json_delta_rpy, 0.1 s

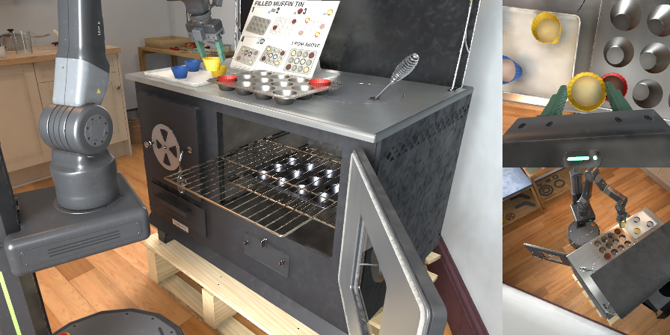R 533 264 1102, 33 19 -92, 48 -88 -1, 65. Base. Camera -34 -954 1294, 46 79 -40, 86 -51 0

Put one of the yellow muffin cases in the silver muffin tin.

{"arm": {"position": {"x": 6.4, "y": -21.5, "z": 0.4}, "rotation": {"roll": -0.4, "pitch": 0.0, "yaw": -2.8}, "grip": 0.54}}
